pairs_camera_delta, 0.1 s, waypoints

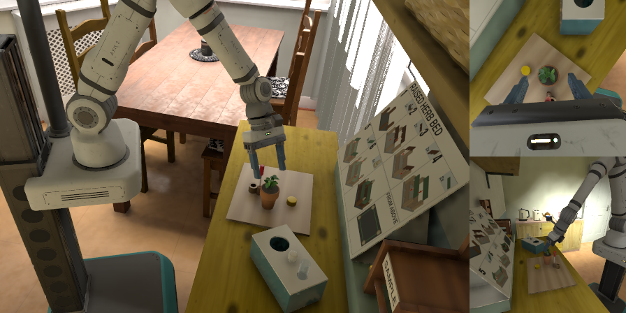R 98 38 1031, 18 96 20, -86 26 -44, 75. Camera 761, 6 -81 -58

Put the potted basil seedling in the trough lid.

position x=+1 y=+35 z=+17 rotation rx=-0.1 ry=-0.1 rz=+0.0 grip=-7
